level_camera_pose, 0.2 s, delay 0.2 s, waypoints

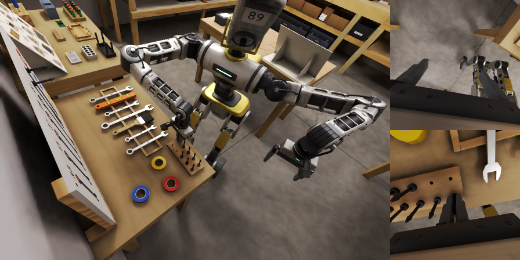R 36 723 487, 0 100 0, -64 0 77, 7. L 413 549 280, 0 100 0, -82 0 58, 110. Base. Camera 760, 12 79 60, 99 -16 0
R509681372500600500436500577007 L603637320500600500418500558110 B500500500

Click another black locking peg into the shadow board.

R508677372500600500436500577000
